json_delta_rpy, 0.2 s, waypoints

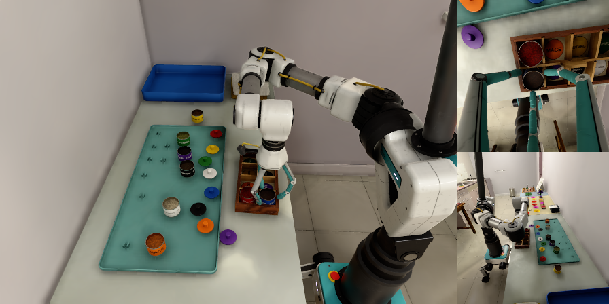R 382 -101 53, -1 -1 -100, -64 -76 2, 58, tips 0 -35 199, 31 18 199, -31 18 199. Base. Camera 482 488 753, 2 -74 -67, -100 -3 0

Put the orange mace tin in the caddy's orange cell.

{"arm": {"position": {"x": 6.8, "y": 4.1, "z": 18.9}, "thumb": {"thumb_x": 0.0, "thumb_y": 0.7, "thumb_z": 0.0}, "index": {"index_x": 0.1, "index_y": -0.1, "index_z": 0.0}, "middle": {"middle_x": -0.1, "middle_y": -0.1, "middle_z": 0.0}}, "base": {"forward": 0.0, "left": -0.1, "turn_left": 0.0}}
